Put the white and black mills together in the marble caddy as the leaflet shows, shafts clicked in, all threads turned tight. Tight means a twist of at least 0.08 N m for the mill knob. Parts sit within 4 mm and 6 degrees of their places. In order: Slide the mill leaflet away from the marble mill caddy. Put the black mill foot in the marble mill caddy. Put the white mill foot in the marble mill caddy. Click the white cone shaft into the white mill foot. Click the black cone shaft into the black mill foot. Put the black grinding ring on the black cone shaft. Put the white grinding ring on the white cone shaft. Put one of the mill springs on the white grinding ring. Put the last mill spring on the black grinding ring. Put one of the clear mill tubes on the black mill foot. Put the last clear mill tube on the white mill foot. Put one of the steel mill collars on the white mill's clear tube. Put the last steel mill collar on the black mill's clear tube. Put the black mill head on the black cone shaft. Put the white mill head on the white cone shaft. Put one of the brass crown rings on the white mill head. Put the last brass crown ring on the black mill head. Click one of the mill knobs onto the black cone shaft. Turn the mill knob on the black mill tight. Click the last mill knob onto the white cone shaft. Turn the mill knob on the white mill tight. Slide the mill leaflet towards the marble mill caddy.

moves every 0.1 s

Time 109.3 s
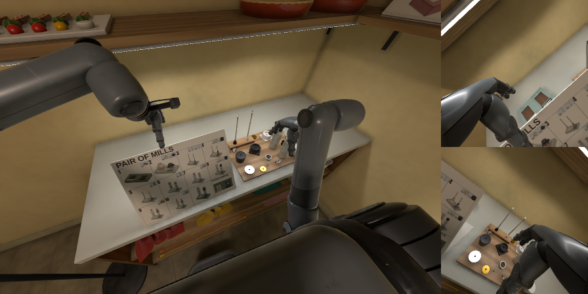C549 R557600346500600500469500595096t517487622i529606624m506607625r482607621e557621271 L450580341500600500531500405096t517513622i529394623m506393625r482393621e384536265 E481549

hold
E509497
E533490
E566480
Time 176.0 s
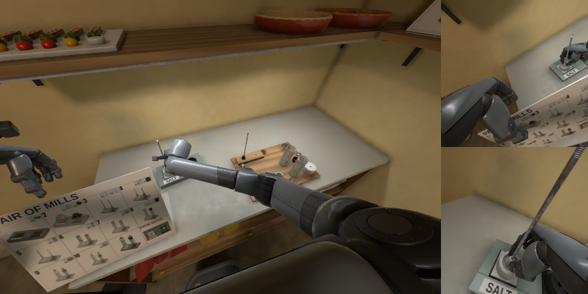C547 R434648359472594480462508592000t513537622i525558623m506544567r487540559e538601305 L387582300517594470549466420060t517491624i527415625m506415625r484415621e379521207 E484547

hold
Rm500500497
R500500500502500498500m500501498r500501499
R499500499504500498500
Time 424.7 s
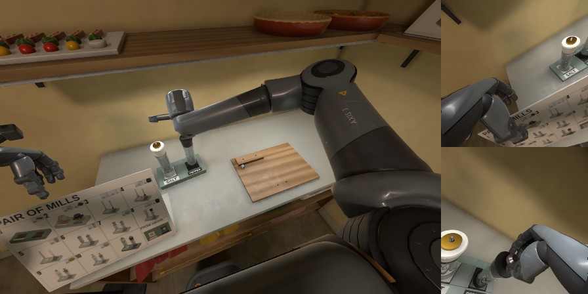C547 R461603371499600500490500599017t516530623i525565624m506562624r486543556e552534329 L387583300517594470550466420060t517491624i527415625m506415625r484415621e379522207 E484547

R499500500500552500500
R499500499500551500500
R499501499500551500500e451512493
R499501499499551500500
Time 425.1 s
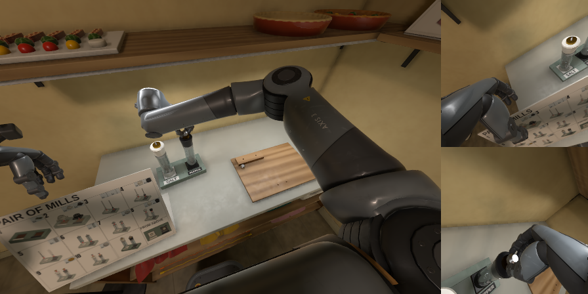C547 R461603371500600501563500578017t516530623i525565624m506562624r486543556e532537327 L387583300517594470550466420060t517491624i527415625m506415625r484415621e379522207 E484547

R499501499499548499500t502508498i500496499m500496499e452507484
R500501499499531499500t501503500i500499500m500499500e467496486
R499500499500513500500t500499500i500501500m500501500
R500500499500505500500i500501500m500501500e493497496
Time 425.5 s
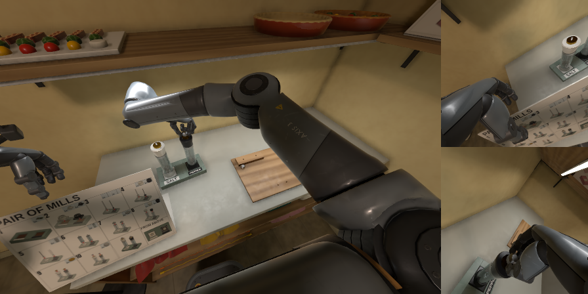C547 R461603371501600500591499541018t516529624i525565625m506563625r486543556e518538322 L388584300517594470549466420060t517491624i527415625m506415625r484415621e379522207 E484547

R501501500500500500500t500498500i500502500m500502500e498495498
R501500501500480500500t500498500i500502500m500502500e517485505
R500499501500459500500t500495500i500504500m500506500r500499502
R501498500500450500500m500507500r500499505
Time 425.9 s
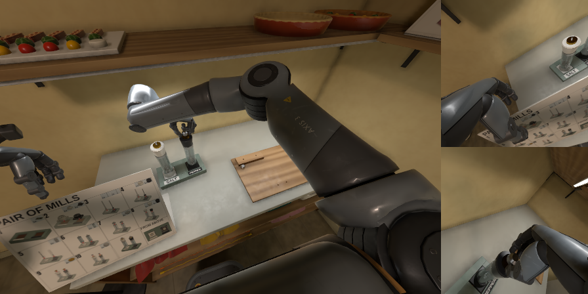C547 R461603371501600500576499565025t516526623i525569625m506567625r486542556e525532324 L388583300518594470549465420060t517491624i527415625m506415625r484415621e379522207 E484547

R502499500500448500500i500502500r500498507
R502500500500448500500m500501500r500498506
R501500501500448500500r500499505
R500500501500448500500
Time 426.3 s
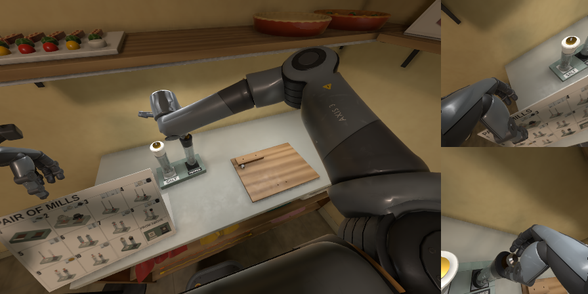C547 R461603371501600500507500600031t516523623i526571625m506571625r487540564e545528328 L387583300517594470549466420060t517491624i527415625m506415625r484415621e379522207 E484547

R500500501500448500500r500500502e542500499
R501500501500448500500
R501499501500449501500r500500501e527498496
R501499502500457501500
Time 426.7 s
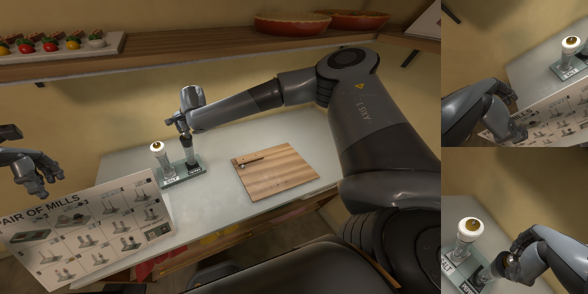C547 R461603370501600500434500575031t516523623i526571625m506571625r487540566e560528327 L387583300517594470550466420060t517491624i527415625m506415625r484415621e379522207 E484547

R500499502500464501500
R499499502500468500500
R499499502500468500500
R500500501500468500500e500528506
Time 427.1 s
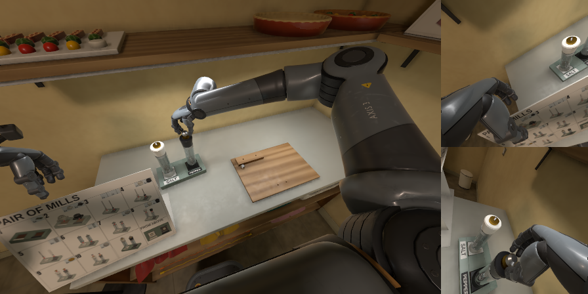C547 R461603371500600500405500533031t516523623i526571625m506570625r487540567e562529327 L388583300517594470549466420060t517491624i527415625m506415625r484415621e379522207 E484547

R501501500500467500500i500499500e499542507
R502501500500474500500t501506500i499493500m500494500e496535505
R501501499500484500500t501508500i499492500m500492500
R500500499500493500500t501504499i500498499m500498499r500500499
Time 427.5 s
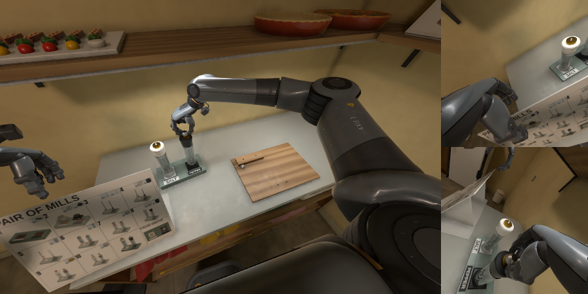C547 R461603371499600500400499495022t517528623i525566625m506566625r487540567e560542328 L387583300517594470550466420060t517491624i527415625m506415625r484415621e379522206 E484547

Rt501507499i500497499m500498499r500500497
Rt501510497i500495498m500497498
Rr500500497
Rt501509498i499493499m500496499r500500497
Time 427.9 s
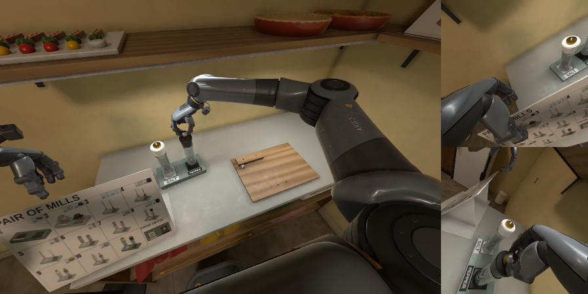C547 R461603371499600500400499494018t517530623i525566624m506564623r487540564e560543329 L388583300517594470549466420060t517491624i527415625m506415625r484415621e379522207 E484547

Rr500500497
R500499500t501506499i500495499m500498500r500500497
Rm500499500r500500497
R500500500500503500500i500496499
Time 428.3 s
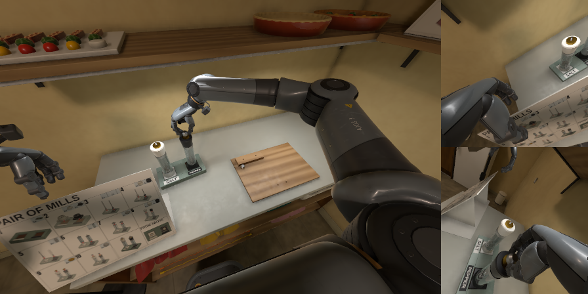C547 R461603371499600500400499494018t516529623i525565625m506563624r487540560e560543329 L387583300517594470550466420060t517491624i527415625m506415625r484415621e379522207 E484547

R500499501500516499500r500501498e505484498
R500499501501529499500
R500499500501534500500
R500499498500535501500t502508498i500495498m500498499r500501499e504476495
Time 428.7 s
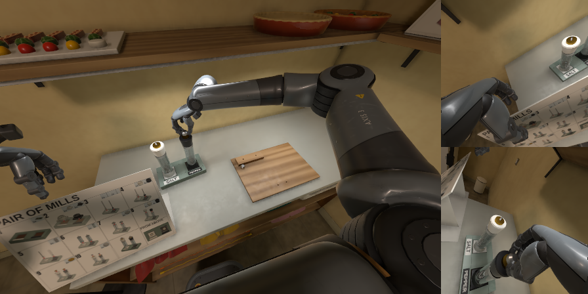C547 R461603371501600501404500530019t516529623i525565625m506564624r487541558e563534327 L387583300517594470549466420060t517491624i527415625m506415625r484415621e379522207 E484547

R499499499500535501500t502509497
R499499499500537501500t502510497i500494498m500497498r500501499
R499499500499542501500t502511498i499493499m500496499r500501499e490500502
R499499500500547501500t502510498
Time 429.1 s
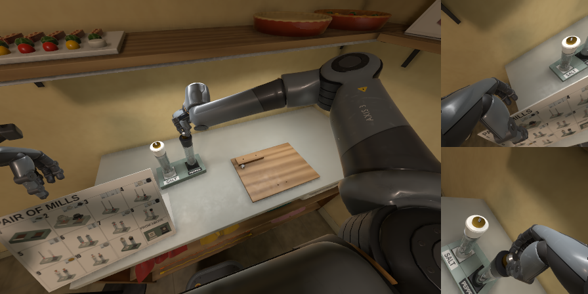C547 R461603371500600499436501577018t517530623i525565625m506563623r486542557e561530327 L387583300517594470549466420060t517491624i527415625m506415625r484415621e379522207 E484547

R499499499500549501500e472501504
R499499499500551501500
R499499500500551500500e459501501
R499500500500551500500
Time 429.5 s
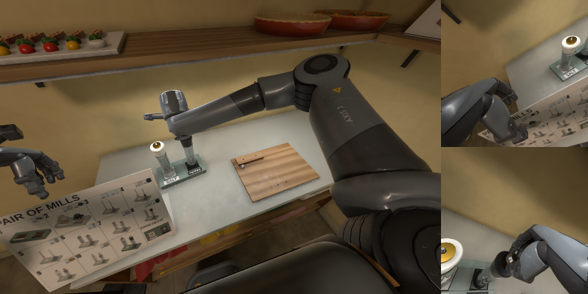C547 R461603371499600500506500600018t517530623i525565625m506563624r486543556e547531328 L387583300517594470550466420060t517491624i527415625m506415625r484415621e379522207 E484547

R499500500499551500500
R500500499499551500500e452512494
R500500498499550500500
R500500498499543500500t501506498i500496498m500498499
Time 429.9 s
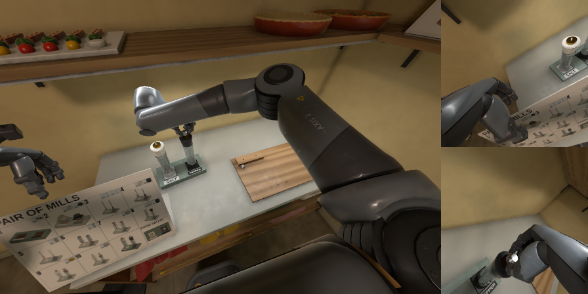C547 R461603371499600501573500568018t517530623i525565625m506563624r486543556e528536326 L388583300517594470550466420060t517491624i527415625m506415625r484415621e379522207 E484547

R501500498499525499500t500501500i500499500m500499500
R501500499499509499500t500499500i500501500m500501500
R501500500500504500500t500499500i500502500m500502500
R501500500500495500500t500499500i500502500m500503500e503496501
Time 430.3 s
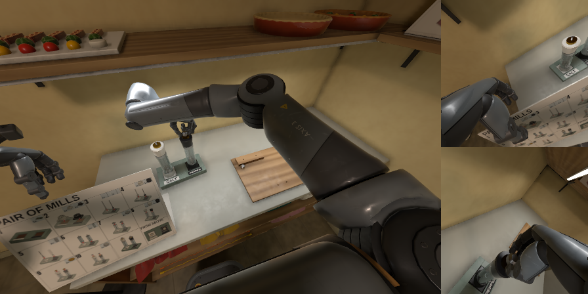C547 R461603371500600500588500548021t516528624i525566625m506564624r486543556e521539324 L388583300517594470549466420060t517491624i527415625m506415625r484415621e379522207 E484547

R500499500500474500500t500498500i500503500m500503500e522488507
R500499501500457500500t501495500i500505500m500505500r500499503
R501500500500451500500t500496500i500503500r500499505e544484509
R502500500500450500500r500499505
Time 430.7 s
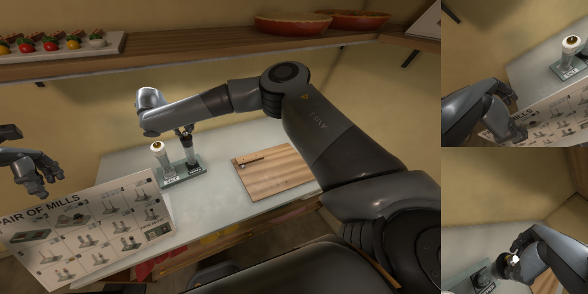C547 R461603371500600500550500587030t517524624i526571625m506569624r487542559e535533327 L388583300518594470549465420060t517491624i527415625m506415625r484415621e379522207 E484547

R501500500500450500500r500499506
R500500500500450500500m500501501r500499505e545494501
R500500500500450500500r500499504
R501500500500450500500
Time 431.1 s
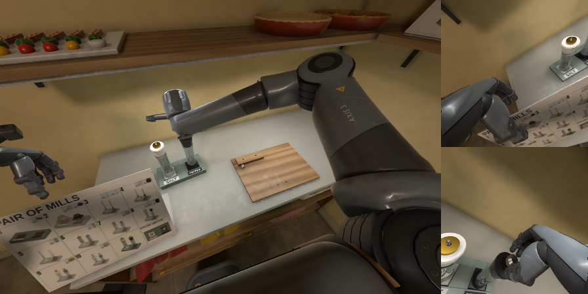C547 R461603371501600500486500599031t517523624i526571625m506570625r487541565e553531328 L387583300517594470549466420060t517491624i527415625m506415625r484415621e379522207 E484547

R501500500500450500500e530498496
R501500501500452500500
R500499502500459501500e508489496
R500500502499465500500
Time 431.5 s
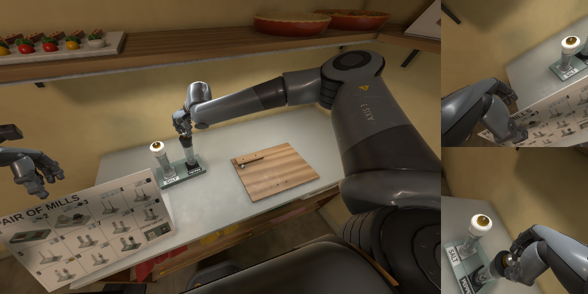C547 R461604370501600500419500559031t517523624i526571625m506571625r487540566e562528326 L387583300517594470550466420060t517491624i527415625m506415625r484415621e379522207 E484547

R499499502500467500500
R499500500500467500500e501525505
R500500500500467500500e500541507
R502501500500470500500t500505500i499494500m500495500e495539506
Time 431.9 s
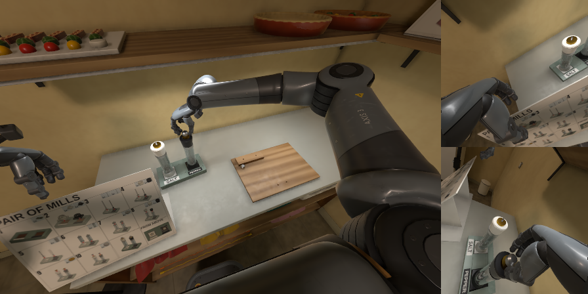C547 R461603371500600500401500512031t517523624i526571625m506571625r487540566e562537328 L388583300517594470549466420060t517491624i527415625m506415625r484415621e379522207 E484547

R502501500500481500500t500511500m500494500
R500500500500491500500t500505500i499493500m500494500
Rt500505500i500499500m500494500
R500500499500499500500t500503499i500496499m500498499
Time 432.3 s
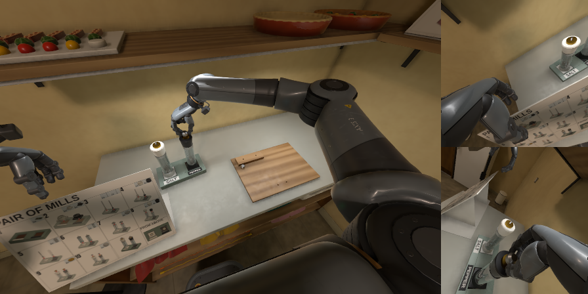C547 R461603371499600500400499493020t516528624i525566626m506564625r487540566e560543329 L387583300517594470550466420060t517491624i527415625m506415625r484415621e379522207 E484547

Rt501508497i500495498m500498498r500500498
Rt502512497i499492498m500497498r500500497
Rt502512497r500500497
Ri499492498m500497499r500500497
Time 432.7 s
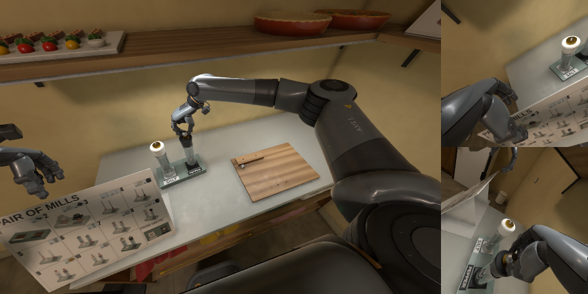C547 R461603371499600500400499493017t517531623i525566625m506561624r487540563e560543329 L387583300517594470550466420060t517491624i527415625m506415625r484415621e379522207 E484547

R500499499500501499500i499491498r500500497
R500499500500512499500r500500497
R500499501500527500500r500500497e511477496
R500499500501534500500
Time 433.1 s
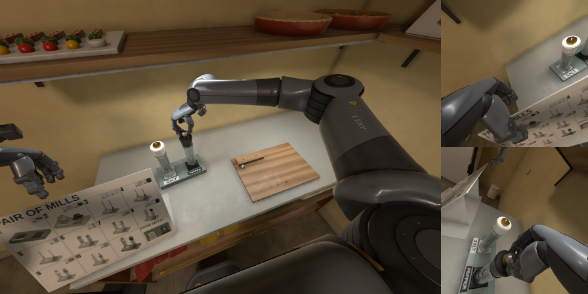C547 R461603371500600500401500513016t516530623i525565625m506561624r487540560e562538328 L388583300517594470549465420060t517491624i527415625m506415625r484415621e379522207 E484547

R500498499501535500500r500501498
R500498498500535501500e502484497
R499499499500536501500
R499499500500541501500r500501499
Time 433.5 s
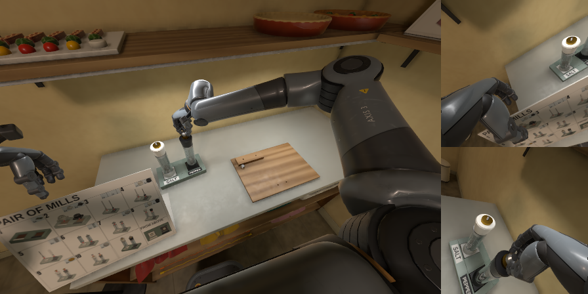C547 R461603371501600500417501556016t516530623i525565625m506561624r487541558e563532327 L387583300517594470549466420060t517491624i527415625m506415625r484415621e379522207 E484547

R499499499500546501500e484501503
R499499499500548501500
R498499500500550501500e465502504
R498499500500551500500
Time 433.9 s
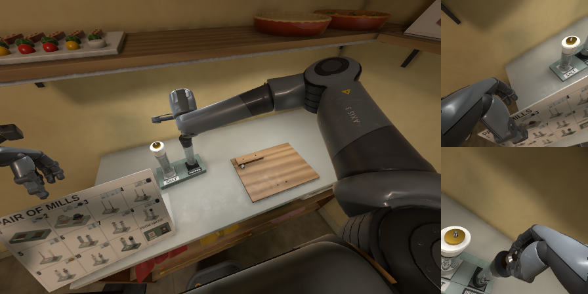C547 R461603371500600500482500598016t516530623i525565625m506561623r487542557e553533328 L387583300517594470550466420060t517491624i527415625m506415625r484415621e379522207 E484547

R499499500500551500500e455503500
R500499499500550500500
R500499499499551500500
R500500499499551500500e452512491
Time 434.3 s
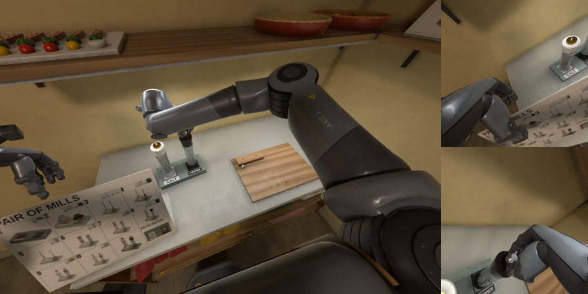C547 R461603371499600500546500589016t516530623i525565625m506561623r487542557e534536328 L388584300517594470550466420060t517491624i527415625m506415625r484415621e379522207 E484547

R500500498499547500500t502508498i499494498m500498499r500501499
R500499497499530499500t501503500i500498500m500499500r500501500
R500500498499513499500t500499500i500501500m500501500r500499500
R501500499500505500500t500499500i500501500m500502500r500499501
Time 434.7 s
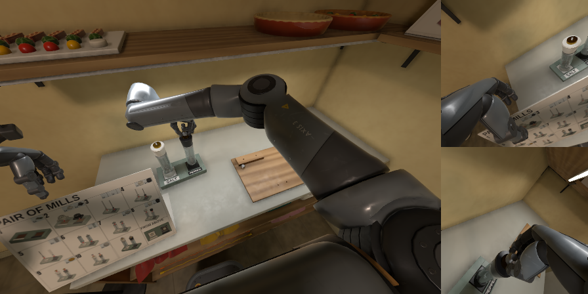C547 R461603371500600500587500549018t516529624i525566626m506562624r486543557e522539324 L388583300517594470549466420060t517491624i527415625m506415625r484415621e379522207 E484547

R502500500500500500500t500498500i500502500m500502500
R500500501500480500500t500498500i500502500m500503500
R500500501500459500500t501495499i501505499m500506500r500500501e536486511
R501499500500450500500t501495499m500507500r500499505
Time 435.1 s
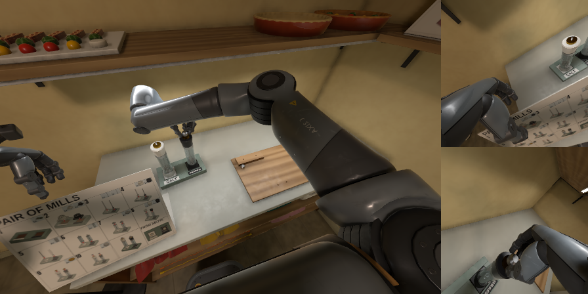C547 R461603371500600500569500572025t516526624i526569625m506566624r487542558e529537326 L388584300518594470549466420060t517491624i527415625m506415625r484415621e379522207 E484547

R502499500500448500500t501496500i500502500m500506501r500499505e547485507
R501500500500448500500m500502501r500499506
R500500500500448500500t500500501i500499500r500499505
R500501500500448499500e544498499
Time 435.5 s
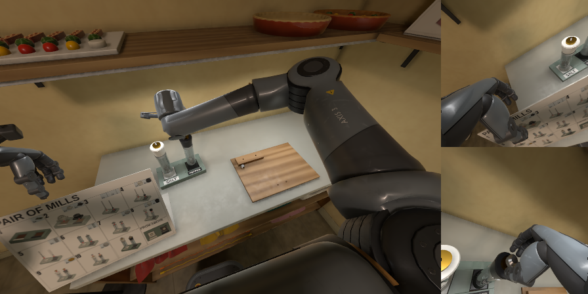C547 R461603371500600500497500600032t516522624i526571625m506571625r487540565e549533329 L387583300517594470549466420060t517491624i527415625m506415625r484415621e379522207 E484547

R501501500500448500500
R501500500499448500500e532496495
R501499501500449500500e518490495
R500498502500456501500
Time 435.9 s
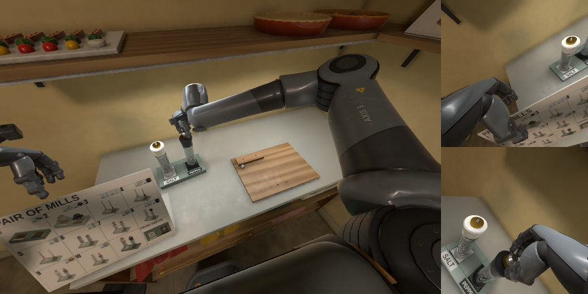C547 R461603370501600500427501568031t516523624i526571625m506571625r487540566e562530327 L387583300517594470549466420060t517491624i527415625m506415625r484415621e379522207 E484547

R499498502500463501500
R499500502500466500500
R500501501500466499500e497524505
R500501500500464499500e494542507
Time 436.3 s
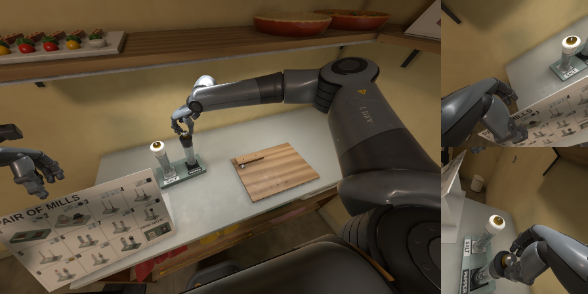C547 R461603371501600501404501527031t516523624i526571625m506570625r487540566e562534328 L388583300517594470550466420060t517491624i527415625m506415625r484415621e379522207 E484547

R501501499499465500500t500505500i500496500m500496500e489544506
R501501499499476501500t500507500i499491500m500491500
R501500500500488500500i499495500m500495500
R500499500t500506500i499494500m500495500
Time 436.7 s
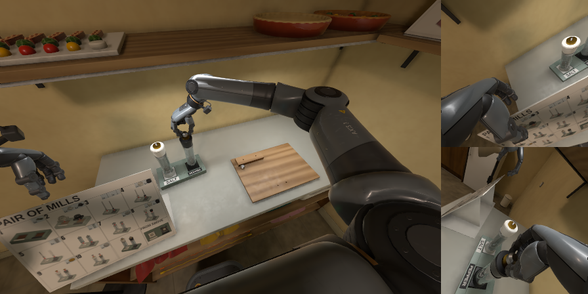C547 R461604371500600500401500484021t516528624i525565625m506564625r487540566e558547329 L387584300517594470549466420060t517491624i527415625m506415625r484415621e379522207 E484547

Rt501504499i500497499m500499499
Rt501508497i500495498m500497498r500501498
Rt501510497m500497498r500500497
Rr500500497
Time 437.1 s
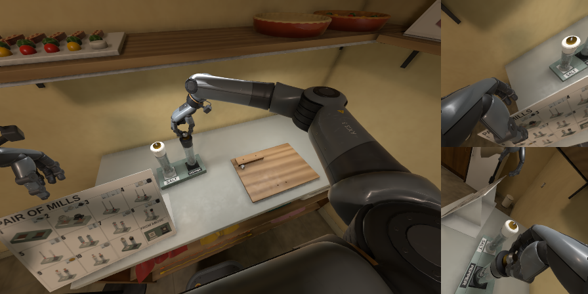C547 R461604371500600500401500483019t517529624i525565625m506563624r487540565e558547329 L387584300517594470549466420060t517491624i527415625m506415625r484415621e379522207 E484547

Ri499494499r500500497
Rr500500497
R500498500r500500497
hold
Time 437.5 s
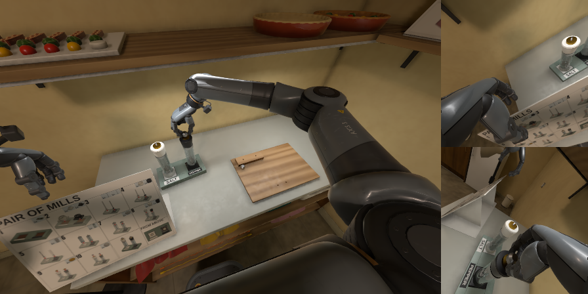C547 R461604371500600500401500483018t516529624i525565625m506563624r487540561e558547329 L387584300517594470549466420060t517491624i527415625m506415625r484415621e379522207 E484547

Rr500501497
hold
hold
R501498499500510500500r500501498
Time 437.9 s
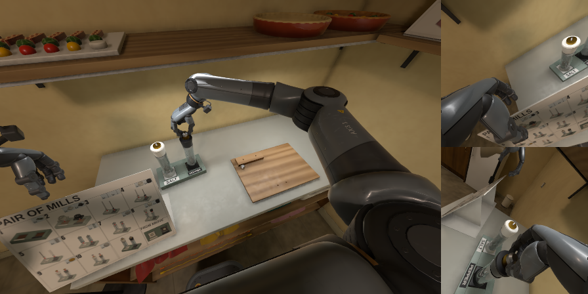C547 R461604371500600500401500483018t516529624i525565625m506563624r487541558e558547329 L387584300517594470549466420060t517491624i527415625m506415625r484415621e379522207 E484547

R501498500500527500500
R501498500501537501500
R501498498501539501500t502510497i499493498m500497499r500501500
R500499498500538501500t502511497m500496499e510493497
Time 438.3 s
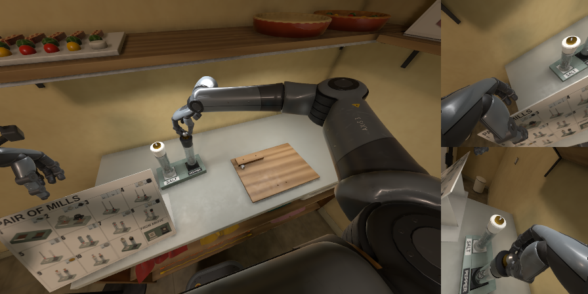C547 R461604371501600500405501531018t516529624i525565625m506563624r486542556e565541328 L387584300517594470549466420060t517491624i527415625m506415625r484415621e379522207 E484547

R499499499500540501500t502512497i499492498
R499499499500543500500t502512497m500495499
R499499500500545501500
R499499500500547501500
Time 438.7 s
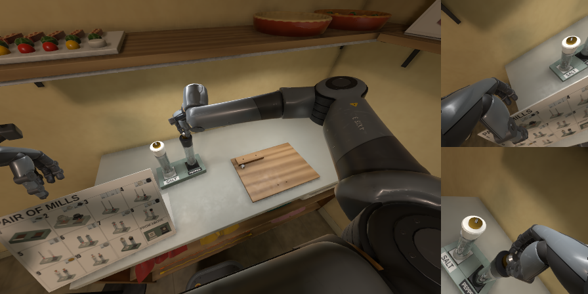C547 R461603371500600500442500582018t516529623i525564625m506563625r486543557e563542328 L387583300517594470550466420060t517491624i527415625m506415625r484415621e379522207 E484547

R499499499500548500500e470503505
R499499500500548500500
R499499500500549500500e459503502
R500499499500549500500
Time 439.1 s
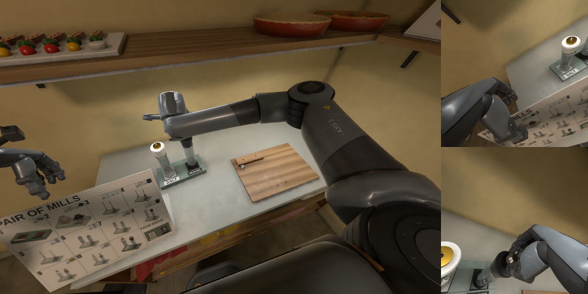C547 R461604371500600500511500599018t516529624i525564625m506563625r486543557e548544330 L388584300517594470549466420060t517491624i527415625m506415625r484415621e379522207 E484547

R500499499500548500500e454505496 Le501500500
R500499499499548500500
R500499499499539499500t501506499i500496499m500498499e461499492
R500499499499520499500t501500500i500501500m500499500
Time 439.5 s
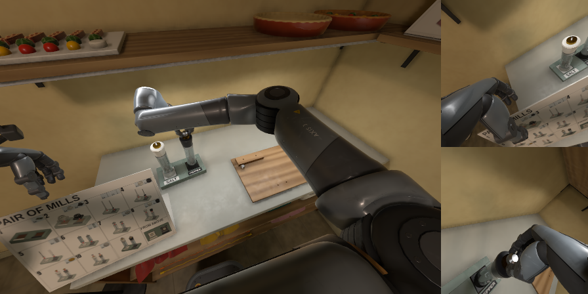C547 R461603371500600500571500571018t516529624i525564625m506563625r486543557e530546327 L388584300517594470550466420060t517491624i527415625m506415625r484415621e379521207 E484547

R501499499500508500500t500499500m500501500e491493497
R501499499500504500500t500499500i500502500m500502500
R501500500500491500500t500498500i500502500m500503500e507492502
R500500500500470500500t500498500i500503500m500503500 Le499502500
